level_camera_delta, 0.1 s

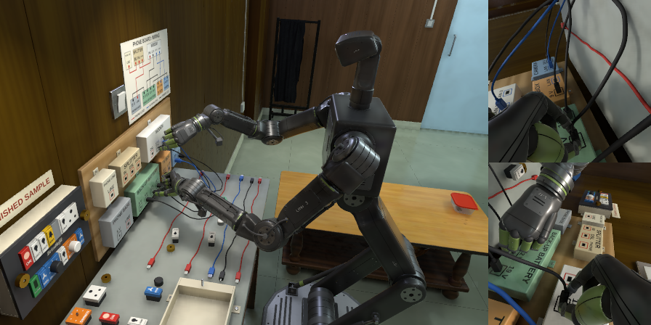R -272 565 1178, -85 51 12, -18 -7 -98, 1, tips 15 35 125, 16 58 127, 6 45 63, -10 43 56, -22 41 51. L -282 711 1099, -88 44 16, -16 2 -99, 2, tips 15 -35 124, 16 -59 125, 7 -45 65, -10 -43 57, -22 -41 52. Base. Camera 794, 2 46 89, 100 -5 0

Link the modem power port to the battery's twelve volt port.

R496501502500500501499t504537481i507463480m500500500r500499500l500500500 L497501499500501502498t501484495i502515494m500500499r500501500l501500500 B500500500
